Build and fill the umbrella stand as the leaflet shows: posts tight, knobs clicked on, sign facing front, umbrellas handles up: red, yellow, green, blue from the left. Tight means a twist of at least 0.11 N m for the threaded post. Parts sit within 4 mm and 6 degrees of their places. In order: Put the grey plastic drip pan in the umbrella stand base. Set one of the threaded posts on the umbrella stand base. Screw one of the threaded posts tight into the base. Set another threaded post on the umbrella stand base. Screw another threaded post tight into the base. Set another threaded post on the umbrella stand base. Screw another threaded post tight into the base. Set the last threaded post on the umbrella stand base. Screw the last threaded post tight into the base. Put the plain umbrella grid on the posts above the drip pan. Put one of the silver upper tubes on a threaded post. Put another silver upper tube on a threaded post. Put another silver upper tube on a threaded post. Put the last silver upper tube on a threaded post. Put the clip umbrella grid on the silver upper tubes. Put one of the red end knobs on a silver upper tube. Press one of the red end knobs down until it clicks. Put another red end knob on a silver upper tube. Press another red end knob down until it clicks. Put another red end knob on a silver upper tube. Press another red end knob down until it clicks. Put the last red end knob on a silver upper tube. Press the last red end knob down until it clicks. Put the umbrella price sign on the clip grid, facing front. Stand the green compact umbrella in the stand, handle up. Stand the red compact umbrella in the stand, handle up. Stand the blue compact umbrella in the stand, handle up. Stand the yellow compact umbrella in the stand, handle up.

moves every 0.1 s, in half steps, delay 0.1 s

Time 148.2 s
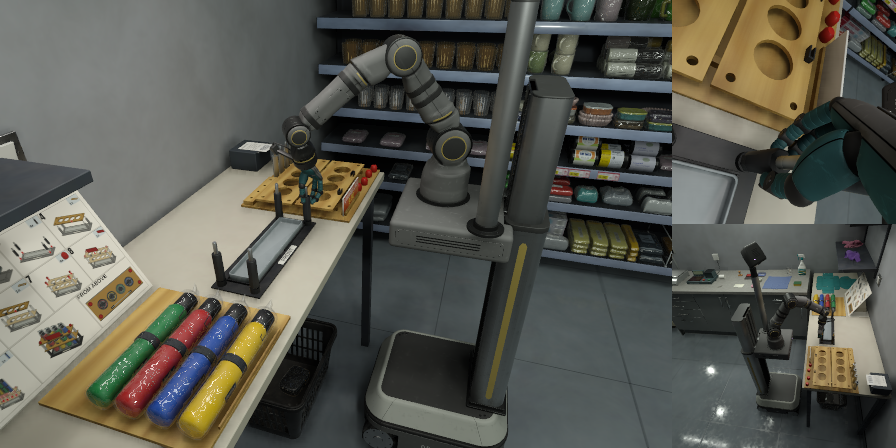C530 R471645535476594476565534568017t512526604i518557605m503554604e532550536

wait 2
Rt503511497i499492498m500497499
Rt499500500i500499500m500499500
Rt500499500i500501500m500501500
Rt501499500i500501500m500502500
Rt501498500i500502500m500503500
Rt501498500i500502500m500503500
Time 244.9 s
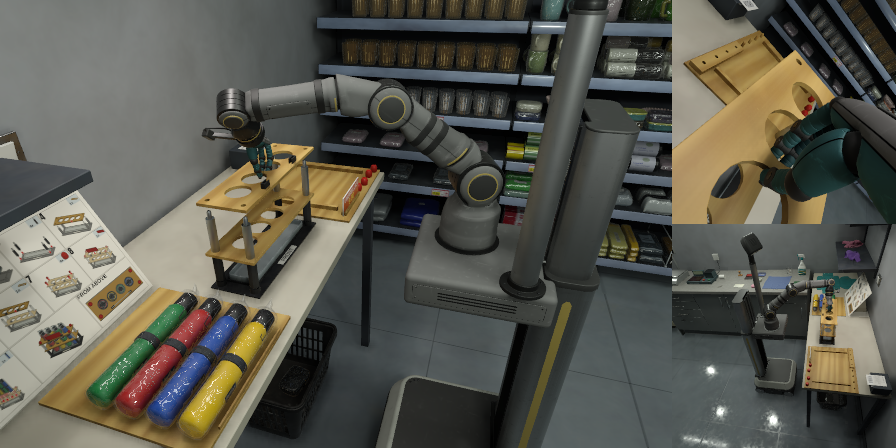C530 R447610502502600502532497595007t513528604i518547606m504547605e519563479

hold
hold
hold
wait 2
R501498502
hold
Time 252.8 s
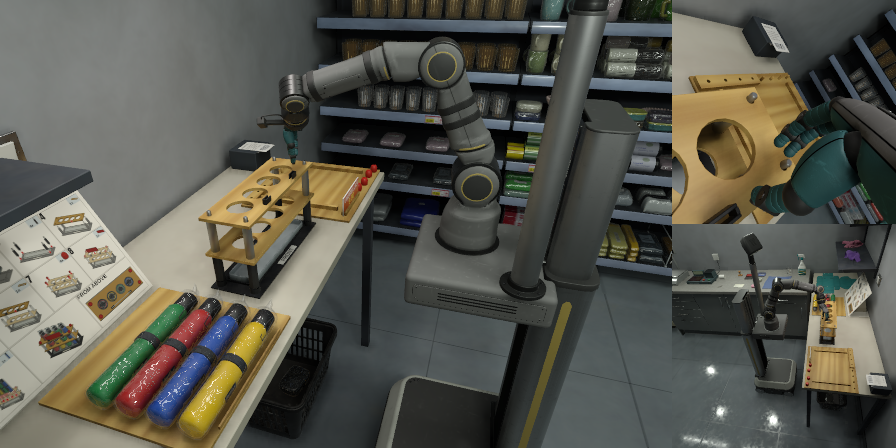C530 R466608527500600502484498599040t512513604i518566606m504566606e545544486

R597528632498432499500
R592542628498434499500
R586554620500438500500
R580560612502444501500
R575564607502448501500
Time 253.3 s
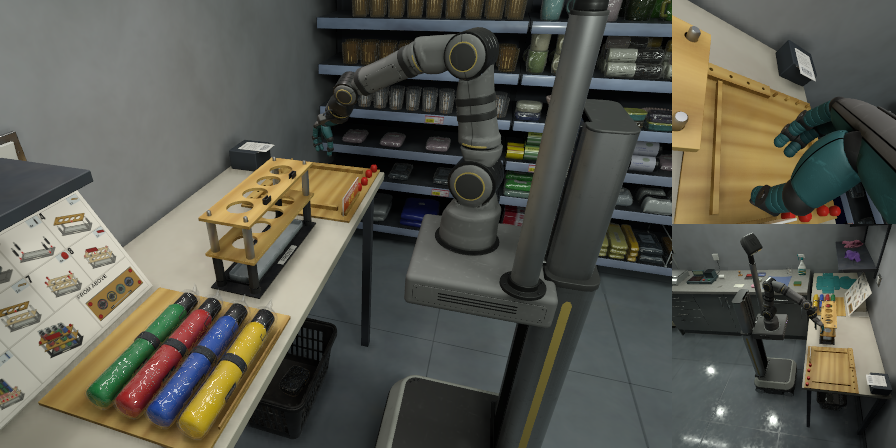C530 R485616553500600500441500581040t512513604i518566606m504566606e560541488

R573564606502450501500e494512569
R573568606502450501500e501520591
R576572611501446502500
R578578612499444502500
R575584607499446502500
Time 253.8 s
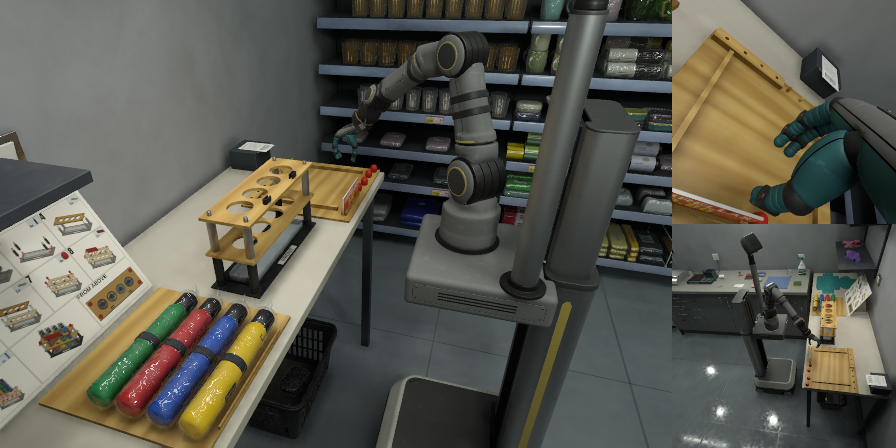C530 R500630574501600500416501555040t512513604i518566606m504566606e559543502

R563590589501454502500
R544588561501468502500
R526576536501480502500
R512550516
hold
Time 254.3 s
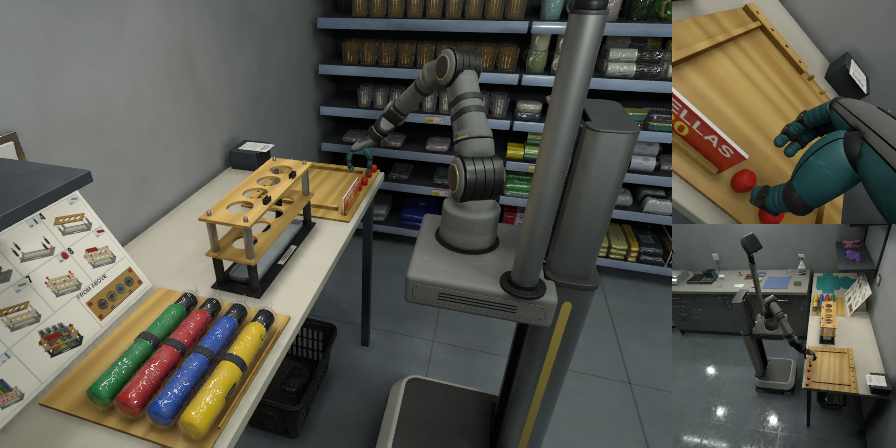C530 R510647588500600499405500531040t512513604i518566606m504566606e564555524

hold
hold
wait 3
R496498499
R497498497
hold
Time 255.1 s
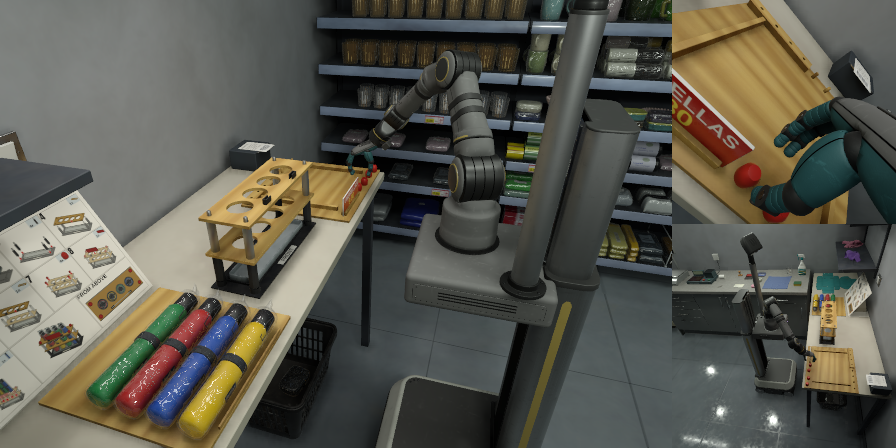C530 R511649589499600500405499531040t512513604i518566606m504566606e564557526

hold
hold
R494526507501500498500
R490552514
R490570514
R494570509
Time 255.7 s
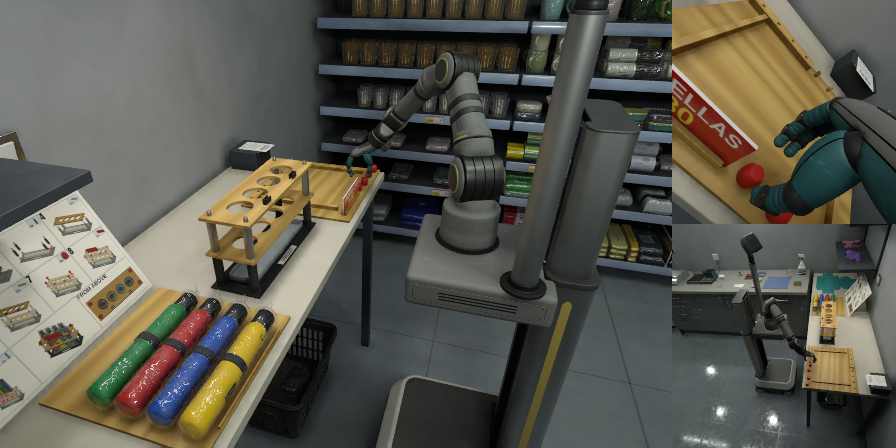C530 R510652589500600500405500531040t512513604i518566606m504566606e563559527

R497550503
R499528502
hold
Rt501503500i500496500m500497500
Rt501505500i500494500m500494500
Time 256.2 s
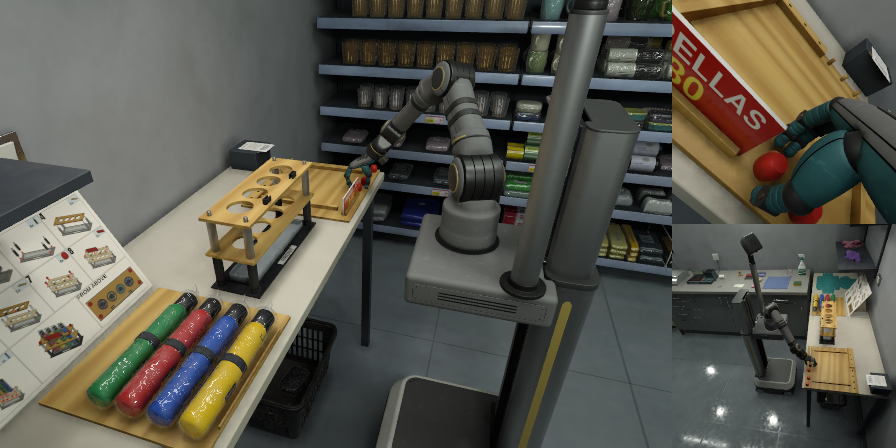C530 R509661590500600500405500531040t512513604i518566606m504566606e563564532

Rt500505500i500494500
Rt500505500i500493500m500494500
Rt500504500i500493500m500494500
Rt500504500i500493500m500494500
Rt500504500i500493500m500494500
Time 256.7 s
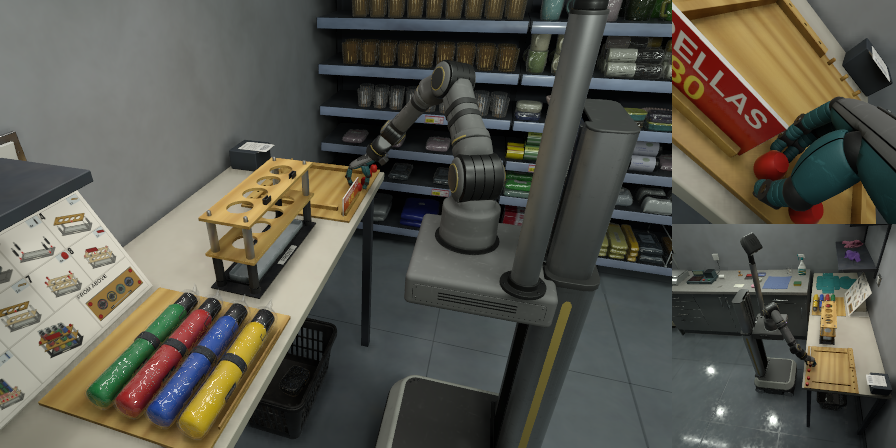C530 R509661590500600500405500531026t513519604i518556606m504558606e563564532

Rt500504500i500493500m500494500
Rt500499500i500498499m500494500
Rm500494500
hold
Rt501508499i499494499m500500499
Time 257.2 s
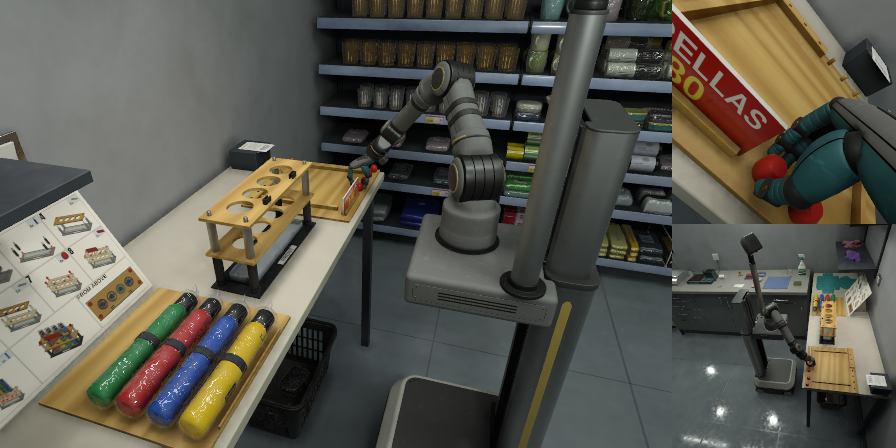C530 R509661590500600500405500531020t512518605i518552606m504549606e563564532

Rt501513497i499491498m500499498
Rt500511498i499493499m500500499
Rt500511498i500492498m500498499
hold
Rt501510498
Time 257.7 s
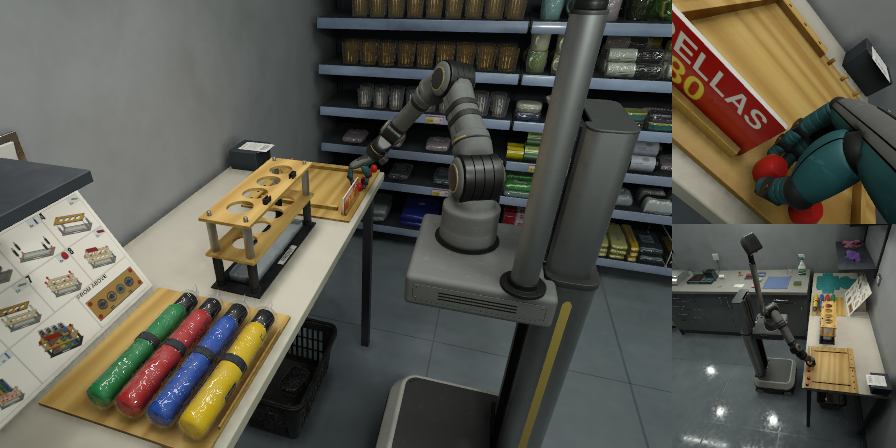C530 R509661590500600500405500531017t512520605i518551606m504550606e564564532

Rm500497499
hold
Rt502511498
Ri499491497
R498484499
R498456499
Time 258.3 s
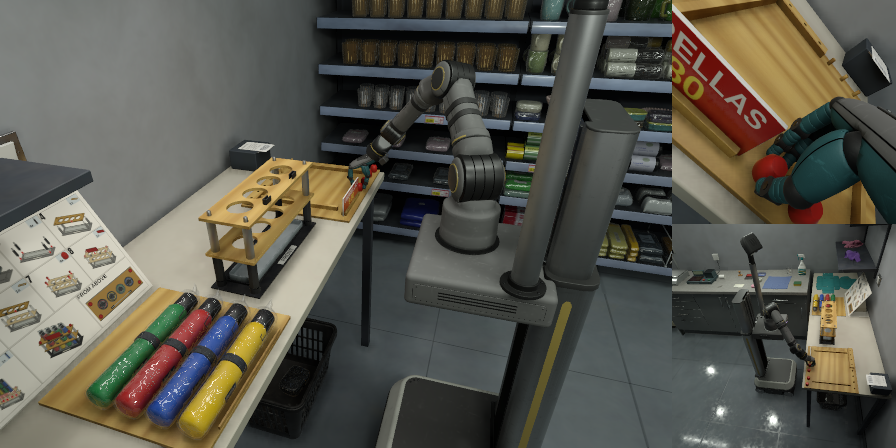C530 R509661590500600500405500531017t512520605i519550606m503550606e564564532

R493424494t501512498
R482396481t501512497
R464386464i499490497
R441386441
R425392424t502513497i499490496m500497498
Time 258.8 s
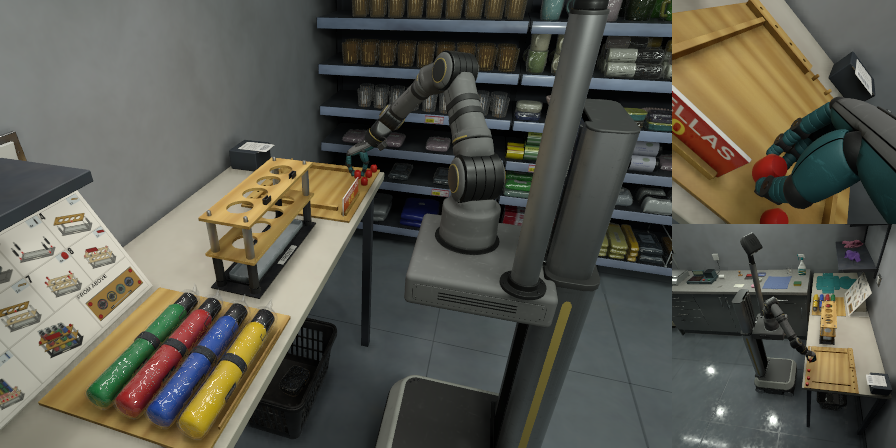C530 R507647588500600500405500531017t512521605i519550606m503550606e562556525

R415396415
R412398412
R410398410
R411400408
R411402408
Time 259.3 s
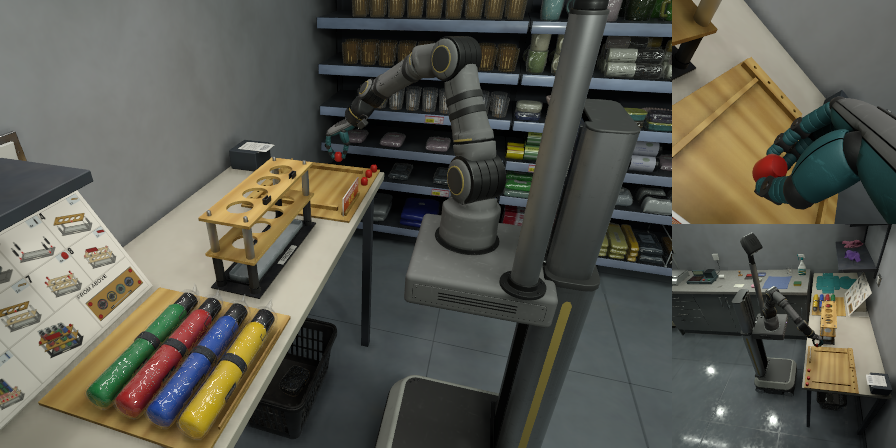C530 R491625572500600500405500531017t512520605i519550606m503549605e558546508

R410410402
R409422393
R409438383
R414458374
R418474366
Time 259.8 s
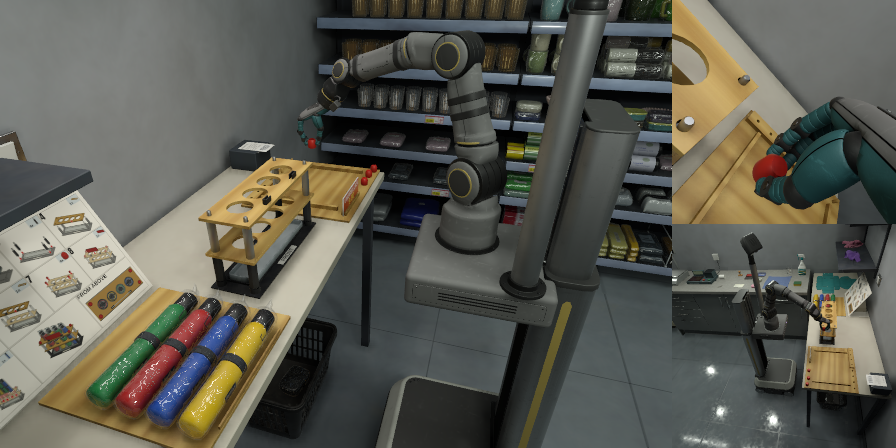C530 R472608551501600500405501531017t512520605i519550606m503549605e556543497

R419486362
R419494360
R419498360499500502500
R420500359
R422500359
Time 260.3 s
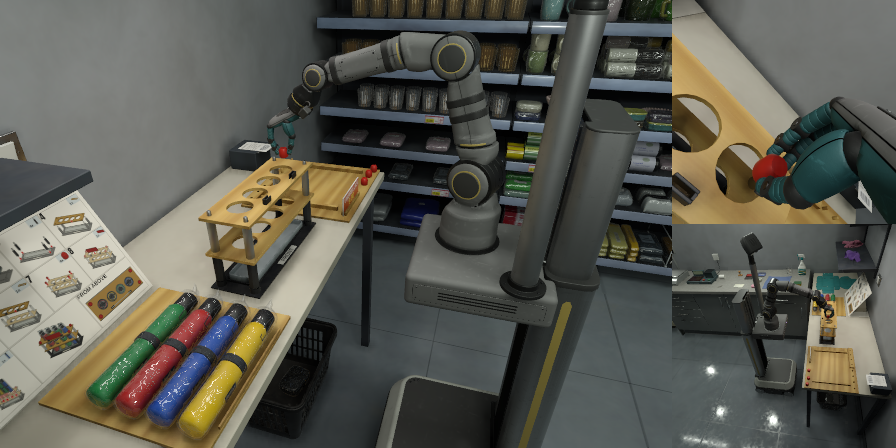C530 R456605523501600500405501531017t512520605i519550606m503549605e553542491

R422500359
R422500359i498489496m501498500
R422500359
R422500359
R424500360
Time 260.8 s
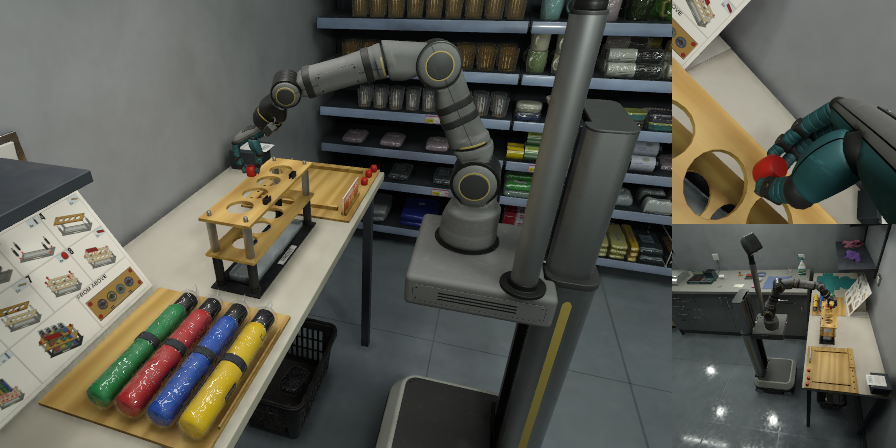C530 R440605495501600500405501531017t512520605i517550606m504550606e542546487

R425500362
R434508381499500502500
R451524412
R471530447
hold
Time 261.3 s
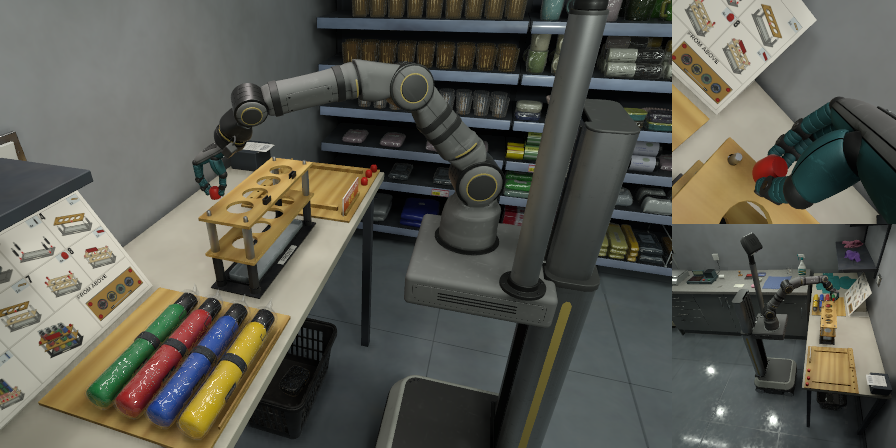C530 R425606469501600501405501531017t512520605i517550606m504550606e528555479

hold
hold
hold
R499500502
R499500502
R497504503498500501500
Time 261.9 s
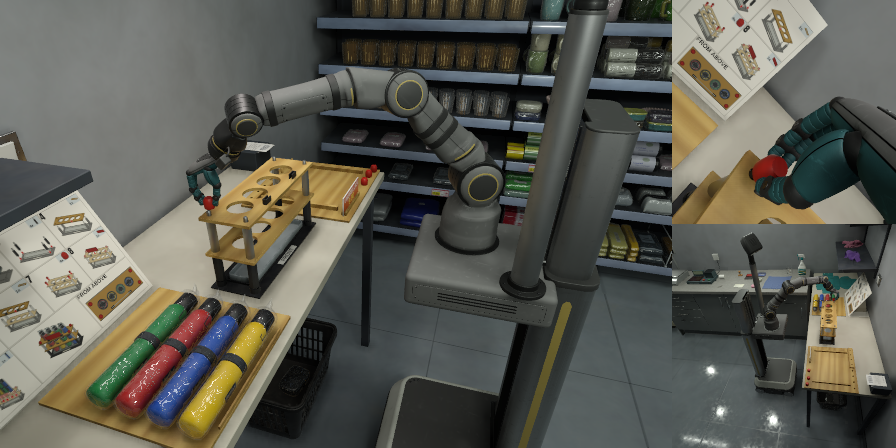C530 R423609465500600500405500531017t512520605i517550606m504550606e526557478

R495508505
R495512505
R497514503
R499514504
R499512502
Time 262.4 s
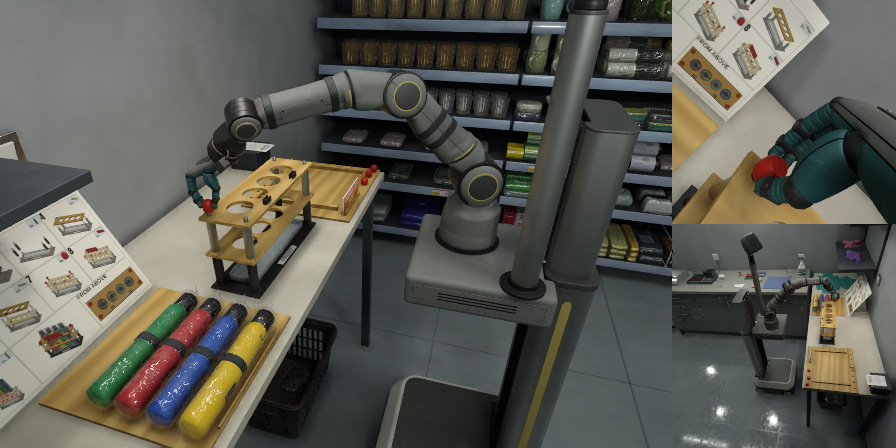C530 R423611466500600499405500531017t512520605i517550606m504550606e525557478

R499508502
hold
hold
R501492502
R501482502
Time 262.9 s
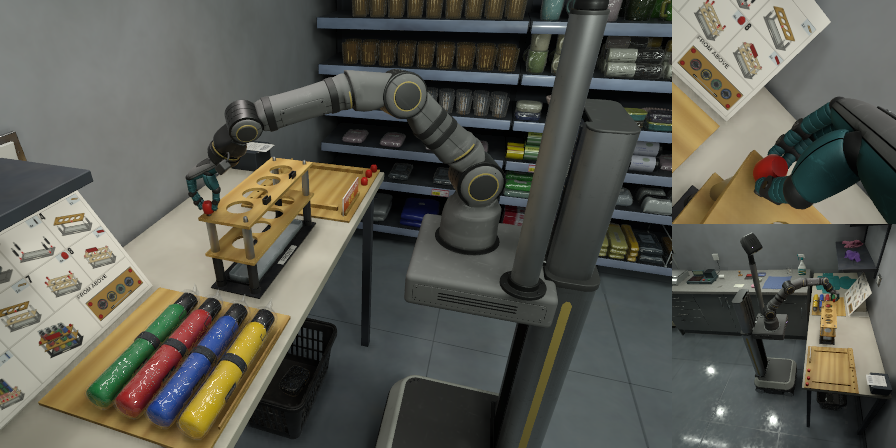C530 R422612465499600499405499531017t513520605i517550606m504549606e525557478

R499480502
hold
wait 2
R501498502
hold
hold
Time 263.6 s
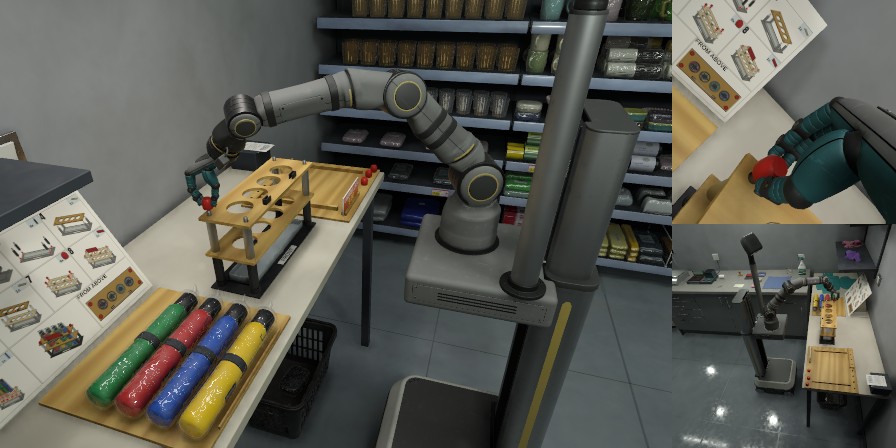C530 R422609466500600499405500531017t513520605i517550606m504550606e525557478

R501502504497500505500
R500506506493500511500
R502510507
R502512507
R501512504
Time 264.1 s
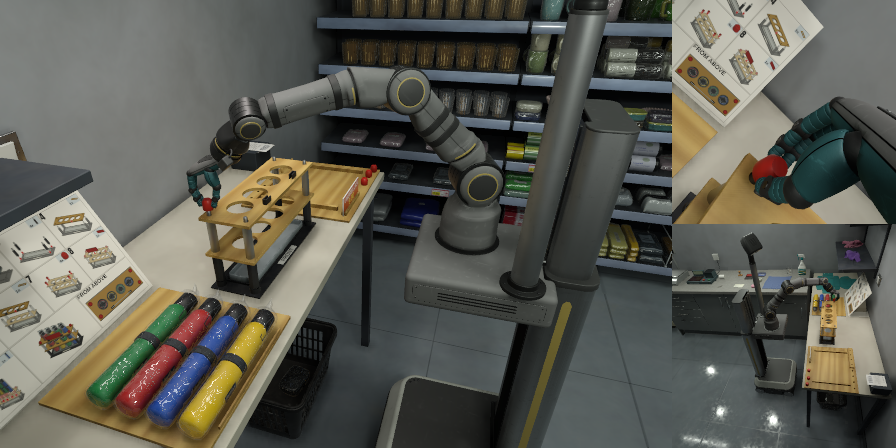C530 R423610466495600497405497531017t513520605i517550606m504550606e527556479

R499512502
Rt500513497i500489496m499498499
hold
R501502502
hold
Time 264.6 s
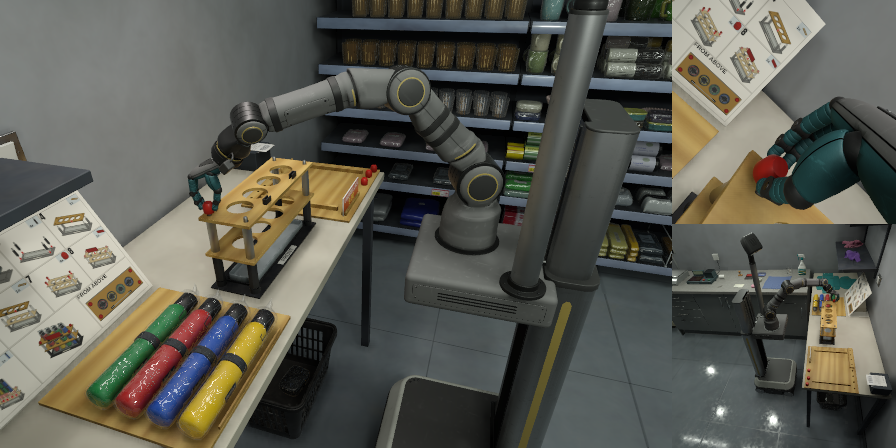C530 R422612466495600496405496531017t511520605i518550606m503550606e527555479

hold
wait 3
R501498502
Rt503513497
hold
hold
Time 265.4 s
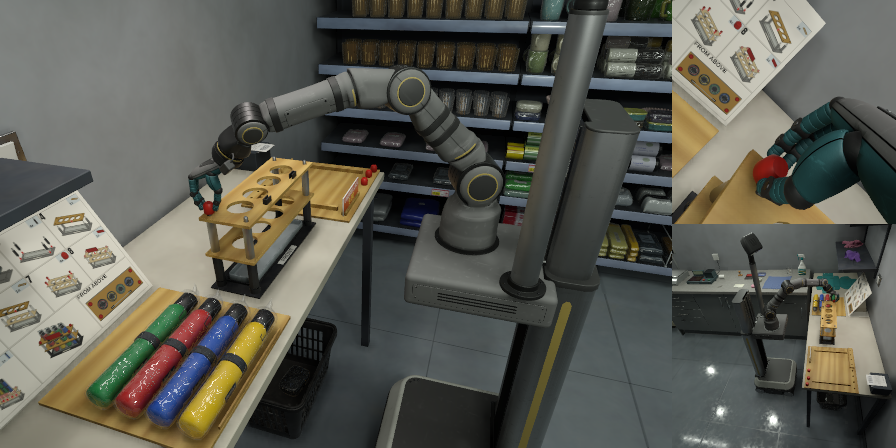C530 R423612466495600496405496531017t512520605i518550606m503550606e527555479

R501502502
R501506502t501510498i499492497m501499500
Rt500503499i500497499m500499500
Rt500499500i500501500m500501500
Rt500499500i500501500
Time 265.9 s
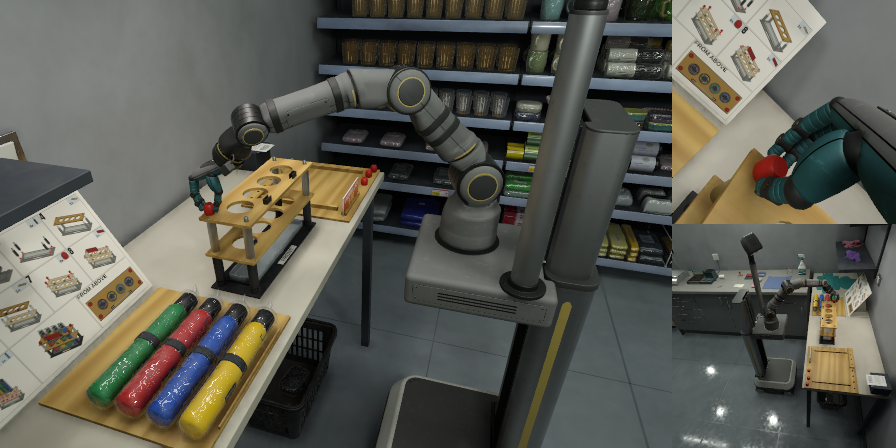C530 R423613466495600496405496531018t512520605i518551606m503550606e527555479

Rt500498500i500502500m500502500
Rt500498500i500502500m500503500
Rt500495500i500507500m500507500
Rt501498500m500508500
Rt501501500
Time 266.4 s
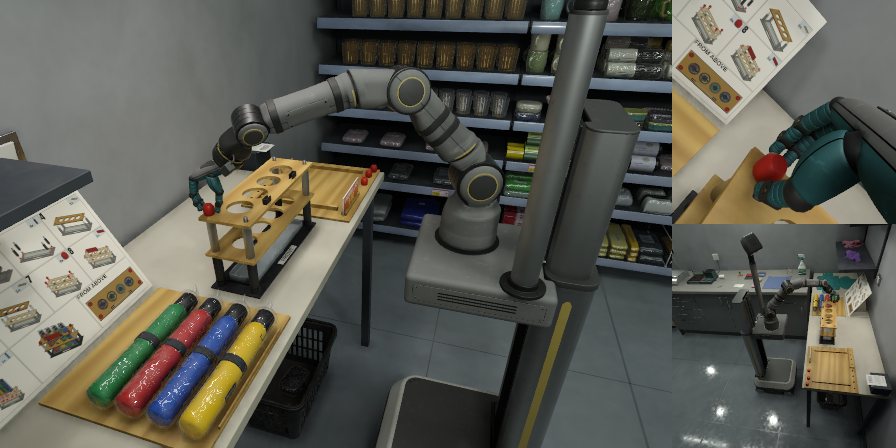C530 R423613466495600496405496531027t512516605i518556606m503555606e527555479

Rt501504500
R499496502i500500499m501500499
R499480502
R499464504
R488464507
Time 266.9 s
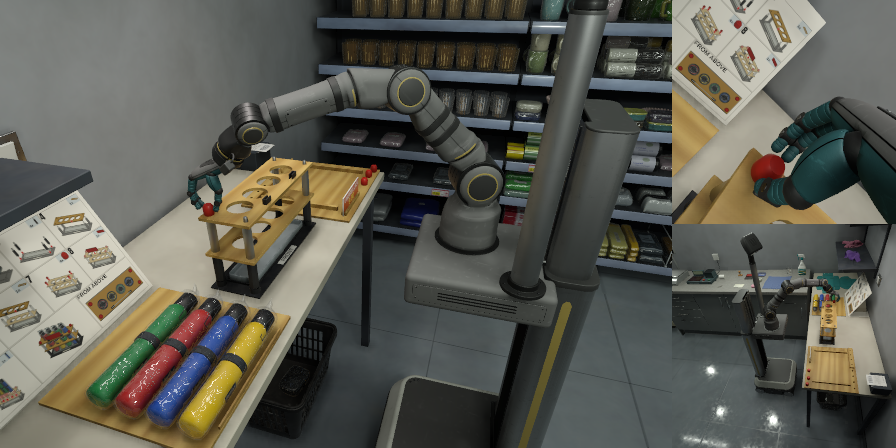C530 R423612466495600496405496531027t513519605i518559605m504559605e527555479

R476478512
R476494512
R483506508
R495512505
R499516502
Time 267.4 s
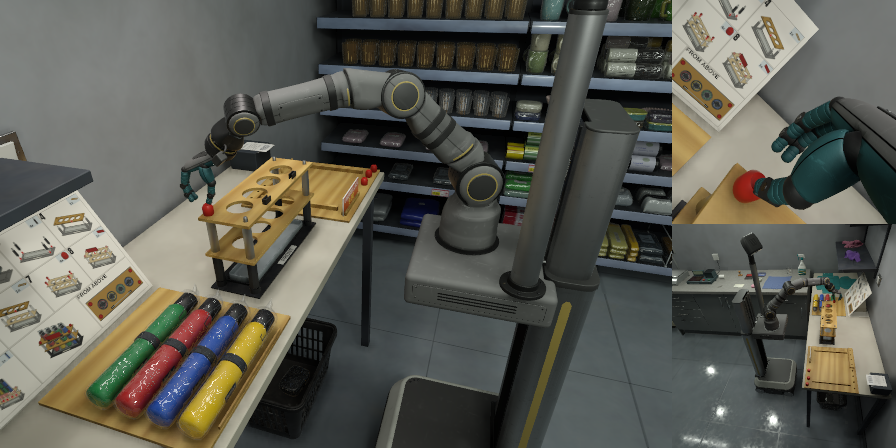C530 R419609468495600496405496531027t513519605i518559605m504559605e524558479

R499522502
R498526501
R498526501
hold
hold
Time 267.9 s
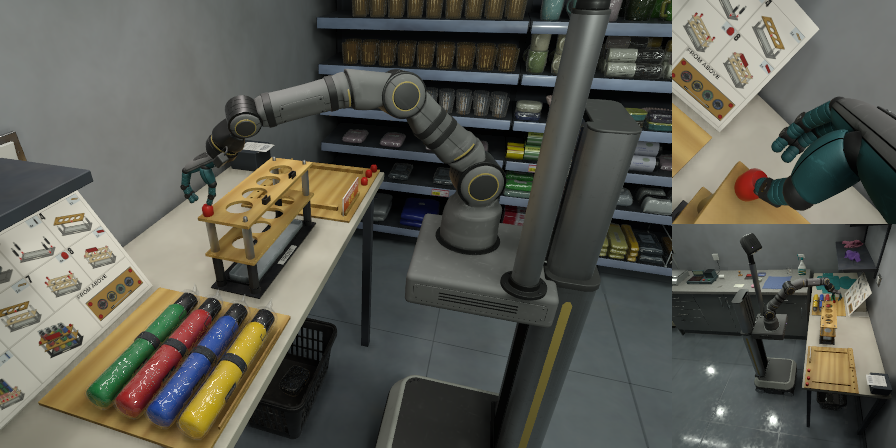C530 R420609468495600496405496531027t513520604i518559605m504559605e524558479

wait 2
R495516503
R495508503
R495500503
R500494506t499495500i500504500m500504500
R513484522t499492500i500507500m500507500
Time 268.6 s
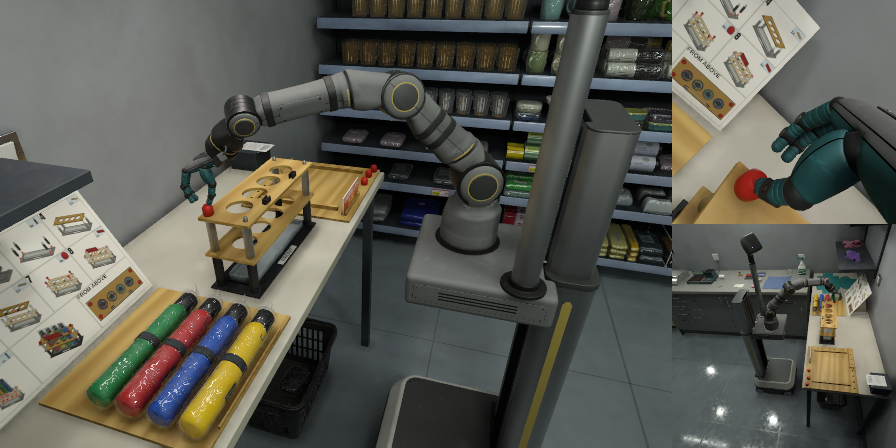C530 R419609468495600496405497531027t513519604i518559605m504559605e524558479

R531476548t500491500
R557478581t500495500
R577488607t501499500
R591498626501500498500t500501500
R599502634t500502500
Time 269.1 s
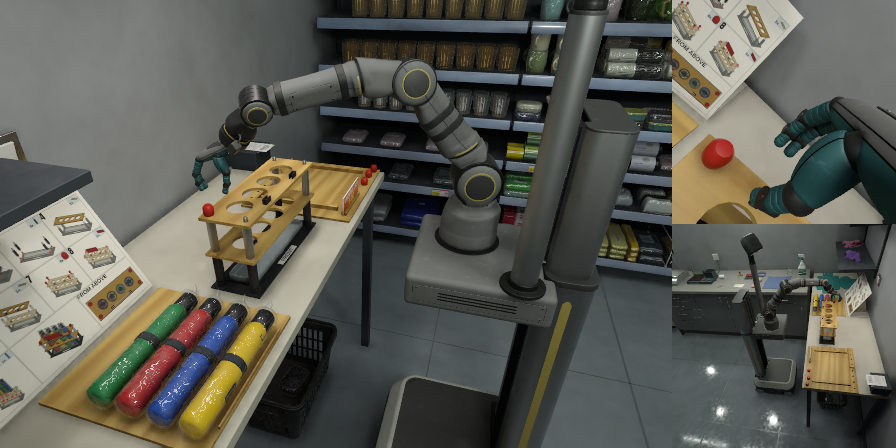C530 R426606478495600496405496531042t512511604i518566605m504566605e532551484

R602504639t500501500
R601502641501500496500
R599504640
R599504640503500497500
R600504638
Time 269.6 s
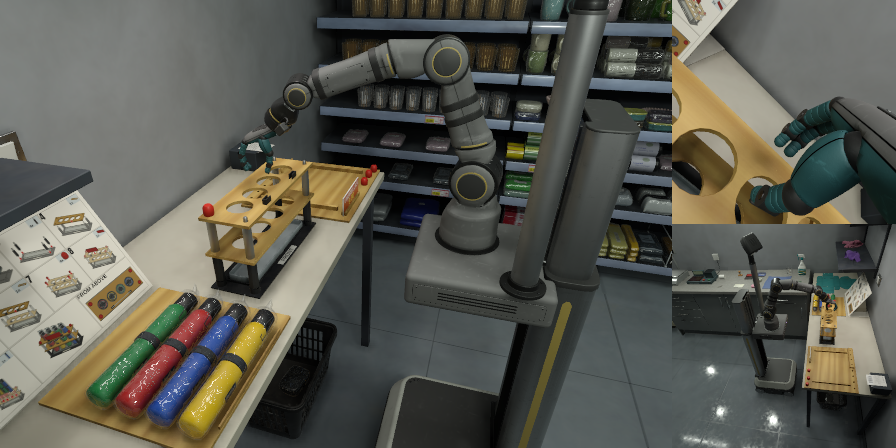C530 R447607506496600497405497531041t513513604i518566605m504566605e549543489

R600502638
R600504638501500496500
R600508638
R600520638503500497500
R598530636
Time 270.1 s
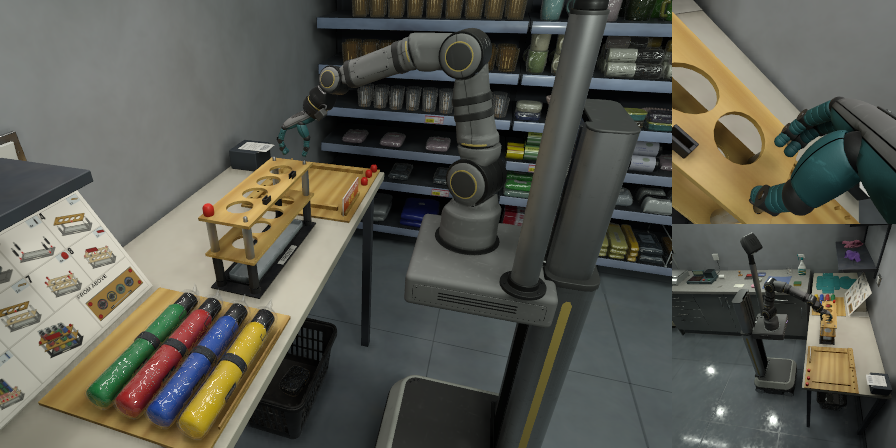C530 R467608534497600497405498531041t513513604i518566605m504566605e558541490

R597546633
R594556630
R592564628501500498500e500520568
R592570628e504526580
R591572626502500499500
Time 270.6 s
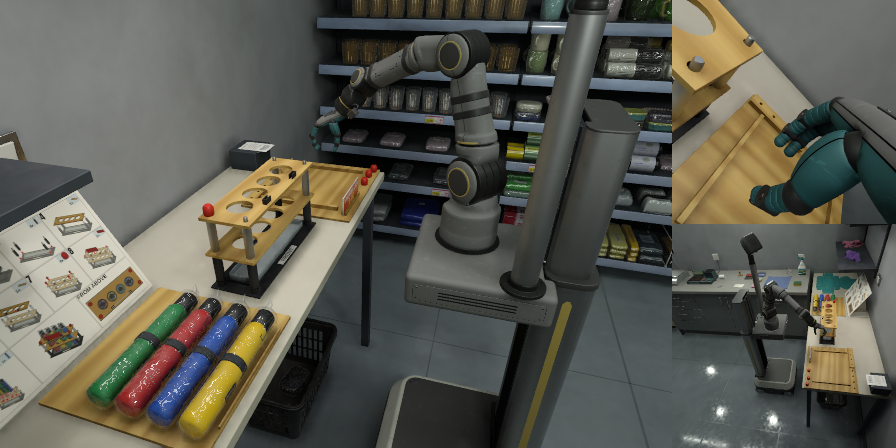C530 R486617561498600498405499531041t513513604i518566605m504566605e559543499

R591572626502500499500
R591572626503500497500
R589572623
R583578615
R575584601
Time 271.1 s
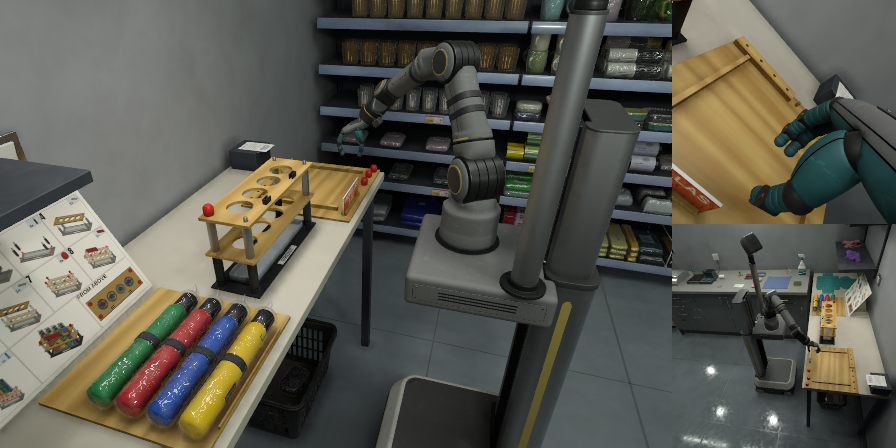C530 R505631587499600499405500530041t513513604i518566605m504566605e560551518

R555586573
R534580544
R515554521
R504528507
hold
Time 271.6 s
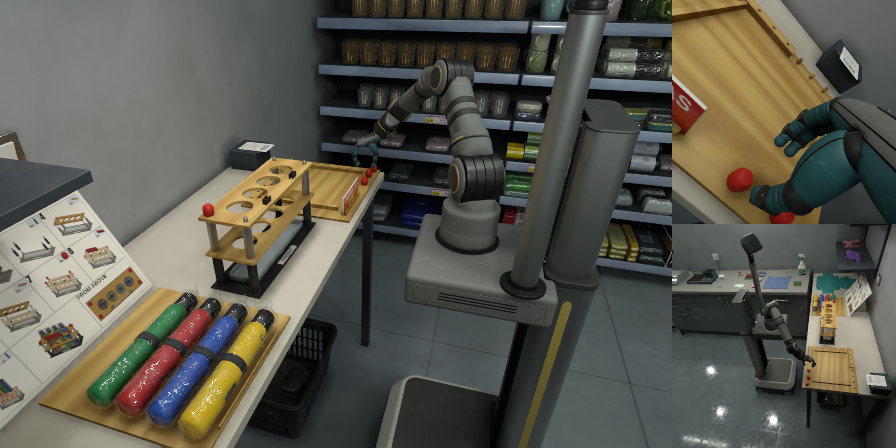C530 R516647601500600499405500530041t513513604i518566605m504566605e562563531

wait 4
R498500499
hold
R499500498
hold
hold
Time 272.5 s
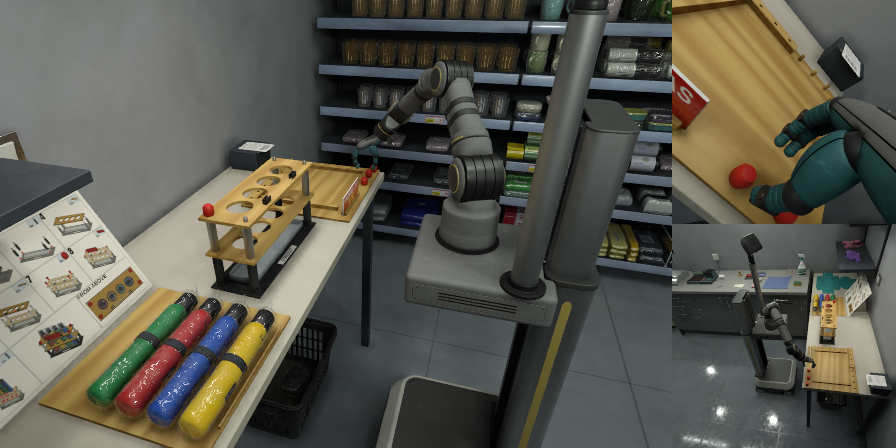C530 R516649601500600500405500531041t513513604i518566605m504566605e563563531

R498500499
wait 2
R497526503
R495550505502502499500
R495568505
R496570501
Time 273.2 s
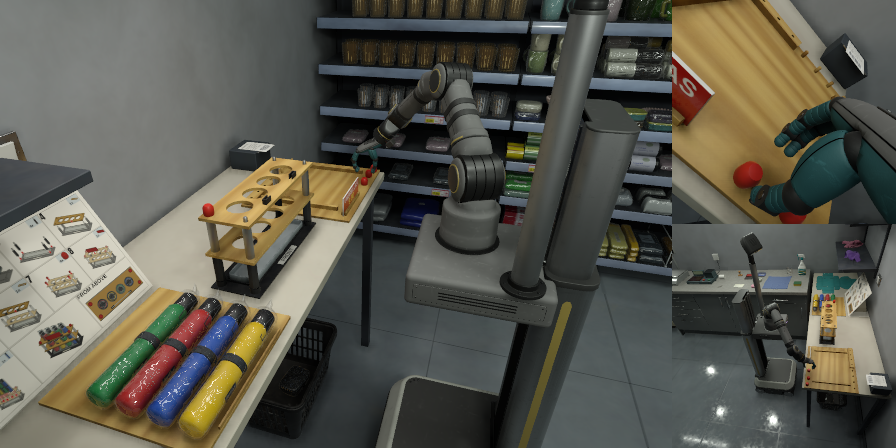C530 R515653601500600500405500531041t513513604i518566605m504566605e562565533

R498550499
hold
hold
Rt500503500i500498500m500498500
Rt500505500i500495500m500495500
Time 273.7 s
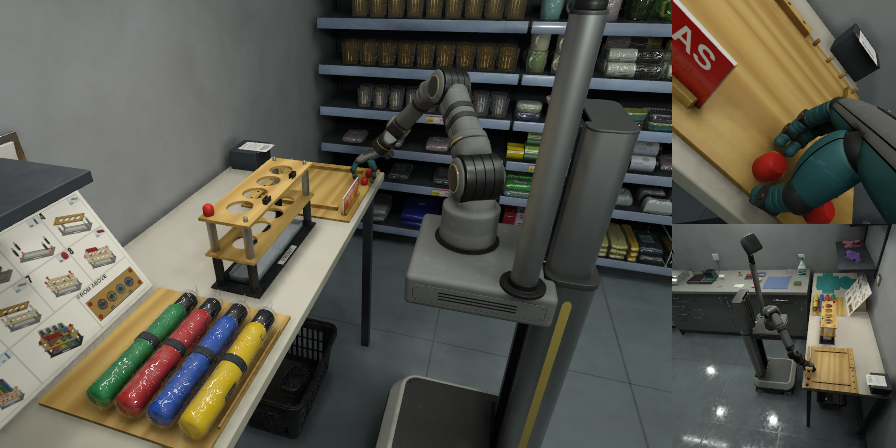C530 R515661602500600501405500531040t513513604i518566605m504566605e562569536

hold
Rt500504500i500496500m500495500
Rt500504500i500496500m500495500
Rt500504500i500496500m500495500
Rt500504500i500496500m500495500
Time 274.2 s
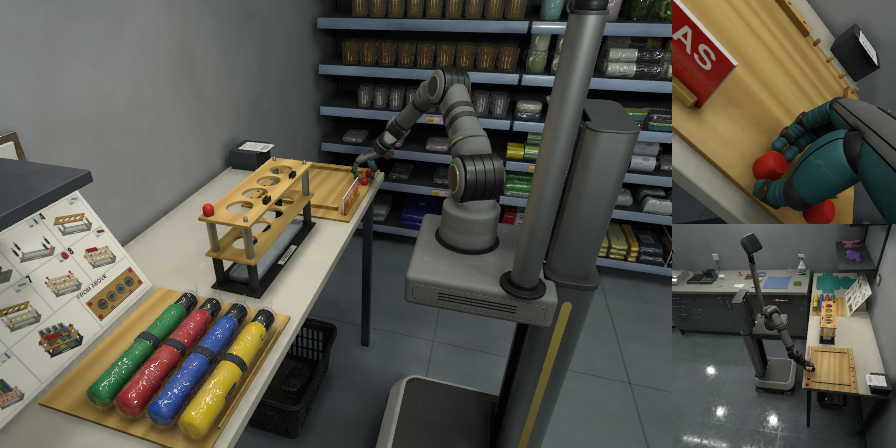C530 R515661602500600501405500531027t513519604i518559605m504558605e562569536

Rt500504500i500496500m500495500
Rt500504500i500496500m500495500
Rt500504500i500496500m500495500
Rt500501500i499500500m499500500
Rt500505498i500498499m500500499
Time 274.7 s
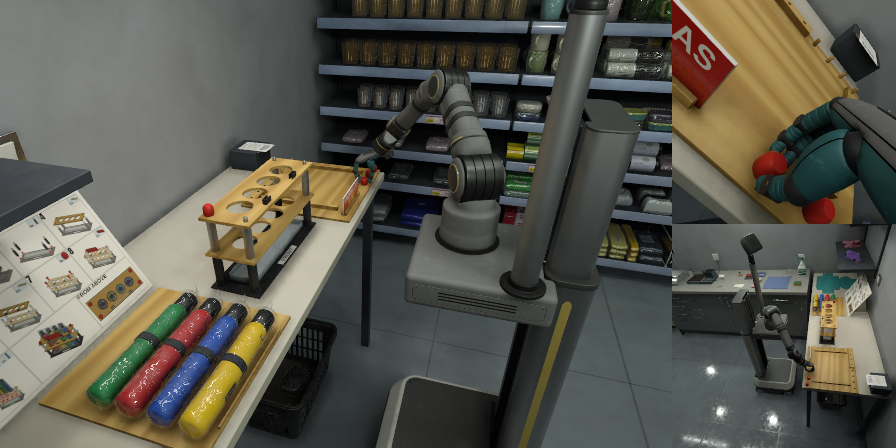C530 R515661602500600501405500531019t513522605i518555605m504552606e562569536

Rt501510497i500496498m500499498
Rt501511497i500493498m500497499
hold
hold
R500470500m500497499
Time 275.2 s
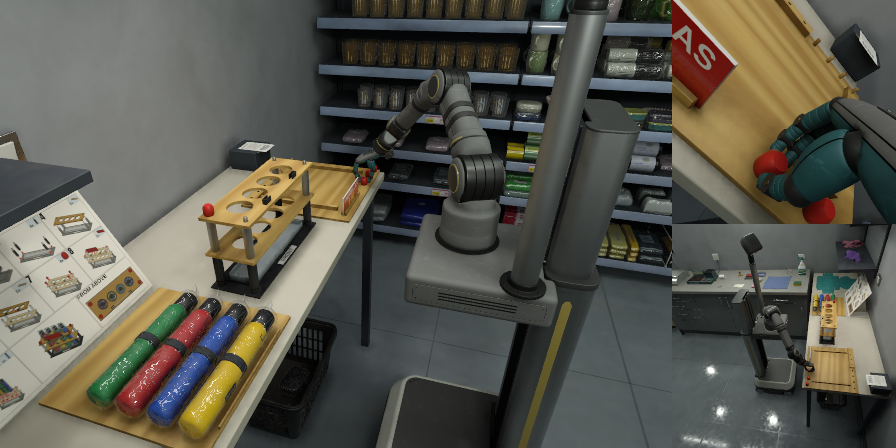C530 R515661602500600501405500531017t513524604i518555605m503553605e562569536

R497438497
R488404482t500509498
R475388462
R459386435
R443392410
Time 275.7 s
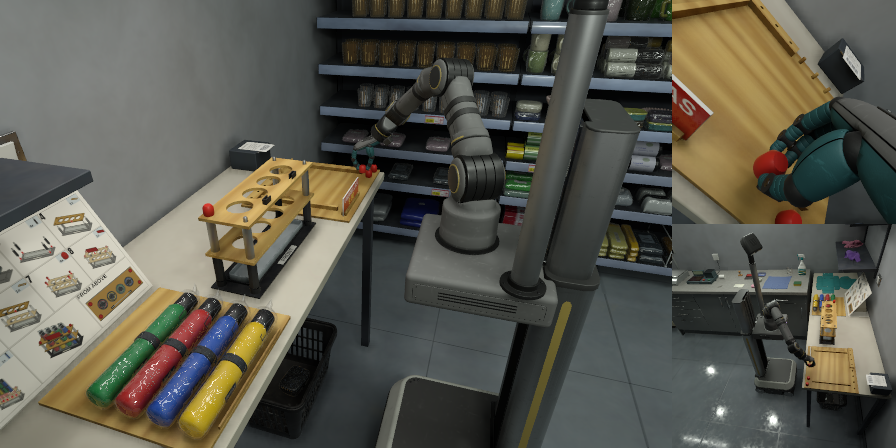C530 R513646598500600501405500531017t512524604i518555605m503553605e562562530

R433398393
R429404386
R428406383
R428406383498498499500
R428406383
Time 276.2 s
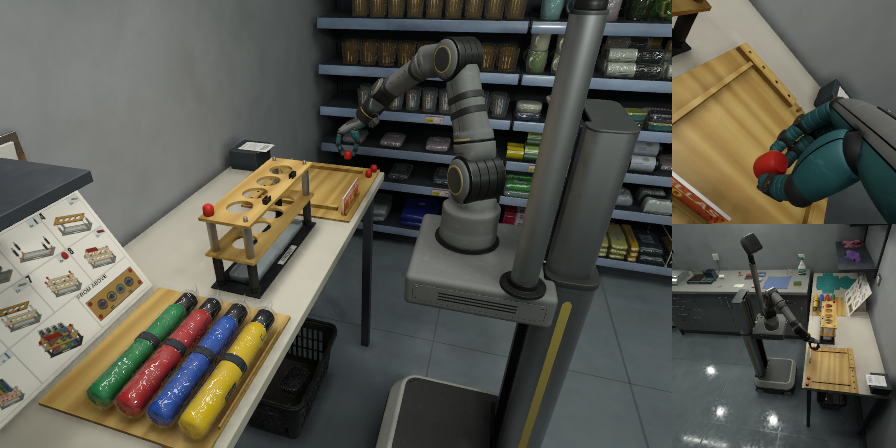C530 R501628579500600501405500532017t512524604i518555605m503553605e560547511

R428408383
R427416379498498499500
R426426373498496499500
R428442365500492500500
R430460357500490500500
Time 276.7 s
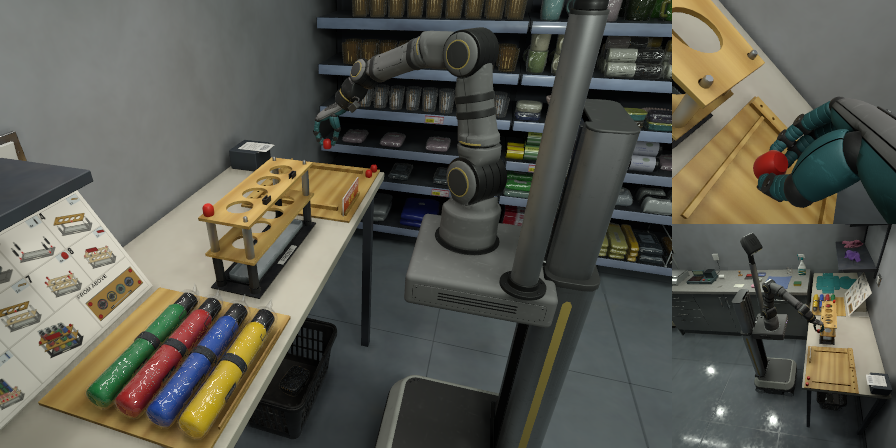C530 R484609552501600501405500530017t512524604i518555605m503553605e561541493

R431476353500486500500
R432488350498484501500
R435496348498484501500
R435498348499484502500
R435498348500482500500
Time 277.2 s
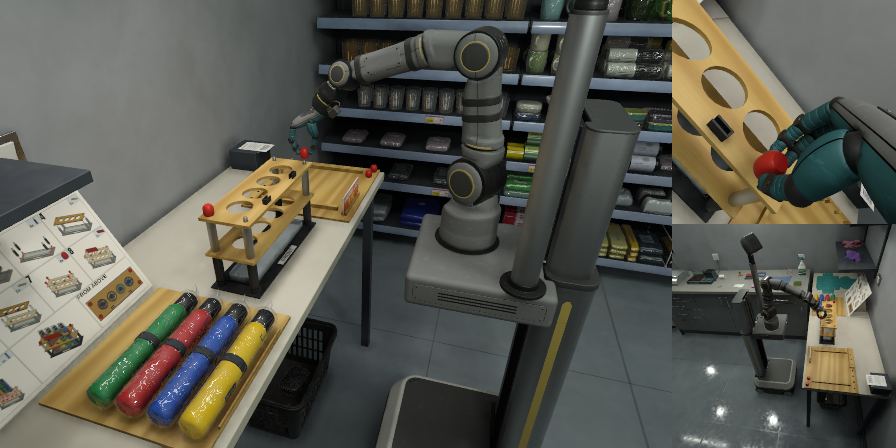C530 R471605522500600501402500521017t512524604i518555605m503553605e564540484

R435500346500482500500
R435500348498482499500
R437500349498484501500
R437500347498484501500
R437500347499484502500
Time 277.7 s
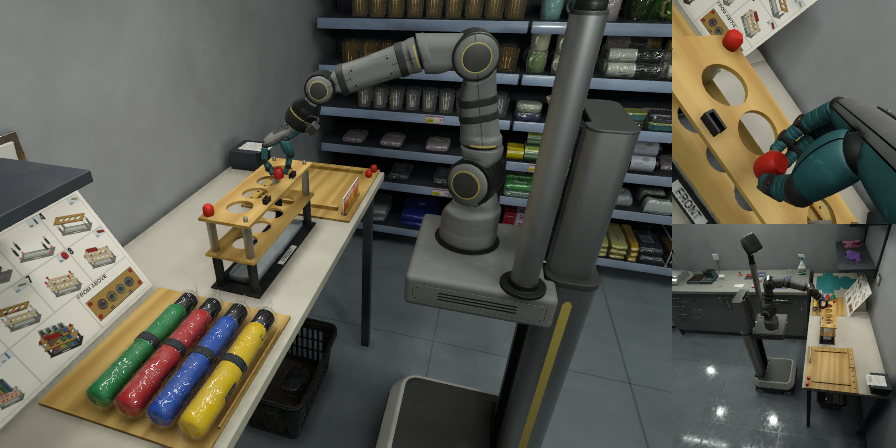C530 R458605491501600501400501509017t512524604i518555605m503553605e560540483

R437498349499482502500
R439502357499484502500
R452516386499488502500
R467530421498492501500
R482526458
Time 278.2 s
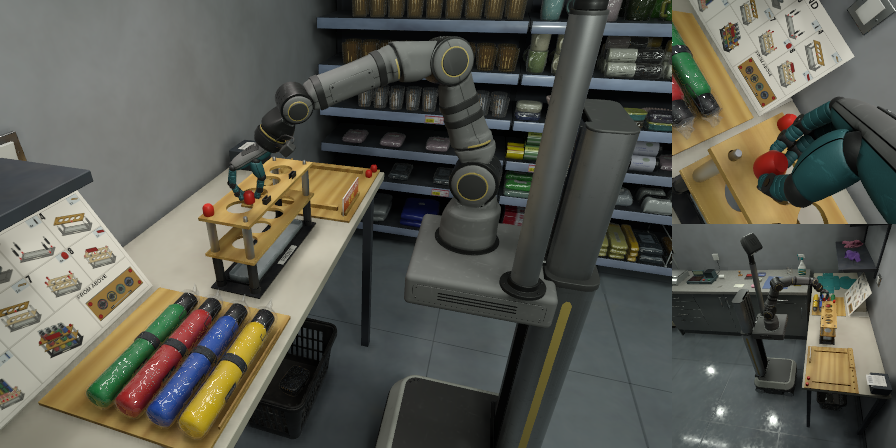C530 R446606463500600501400500498017t512524604i518555605m503553605e548543485

R493516481
R497504495500498500500
hold
R499500502
hold
R501502504498500499500
